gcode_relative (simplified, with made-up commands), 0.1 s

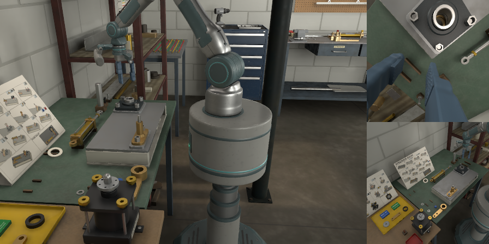R 530 -240 1000, -2 1 -100, 83 56 -1, 44. Base. Camera 69 1198 1441, 10 -91 -41, -99 -11 0

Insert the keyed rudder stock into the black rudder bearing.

G91 G1 X8.0 Y-2.3 Z0.3 A0.1 B-0.1 C10.1 S43.9
